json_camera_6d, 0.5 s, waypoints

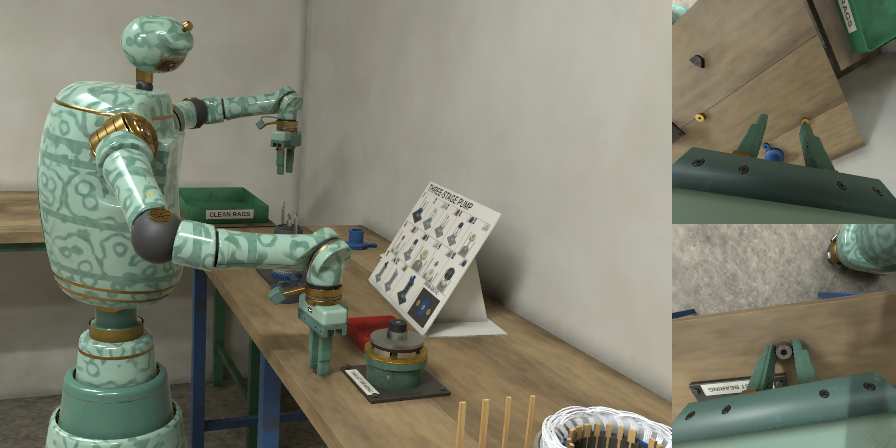R -31 256 1447, -6 98 20, -43 -21 88, 25. L -158 -168 2458, -6 98 21, 43 -17 89, 45. Base. Camera 1412, 5 -98 -20
{"right": {"position": [-0.031, 0.256, 1.447], "rotation": [-0.899, 0.036, -0.436, -0.433, -0.208, 0.877], "gripper": 0.025}, "left": {"position": [-0.158, -0.168, 2.458], "rotation": [-0.902, -0.144, 0.407, 0.427, -0.165, 0.889], "gripper": 0.045}, "base": [0.000, 0.000, 0.000]}

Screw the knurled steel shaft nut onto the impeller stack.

{"right": {"position": [-0.030, 0.243, 1.446], "rotation": [-0.880, 0.045, -0.474, -0.472, -0.206, 0.857], "gripper": 0.001}, "left": {"position": [-0.158, -0.168, 2.458], "rotation": [-0.900, -0.142, 0.413, 0.432, -0.162, 0.887], "gripper": 0.045}, "base": [0.000, 0.000, 0.000]}
